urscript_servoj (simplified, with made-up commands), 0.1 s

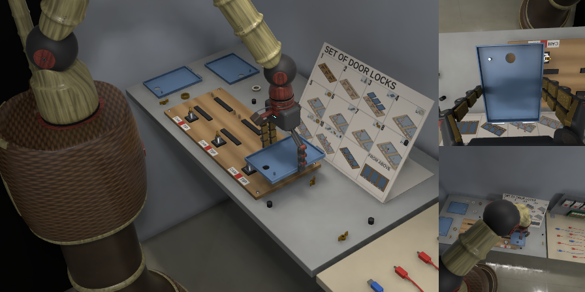R joints 24 30 33 87 -1 28 -37, 558 -233 911, 1 -1 -100, -25 97 -1, 129. Torso joints 349. Base. Camera 86 -1443 1959, 19 77 -61, 95 -31 -10
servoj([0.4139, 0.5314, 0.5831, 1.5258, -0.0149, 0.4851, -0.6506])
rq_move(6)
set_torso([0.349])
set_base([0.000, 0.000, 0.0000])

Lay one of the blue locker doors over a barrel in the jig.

servoj([0.3380, 0.4879, 0.6117, 1.5852, 0.0035, 0.4509, -0.5908])
rq_move(39)
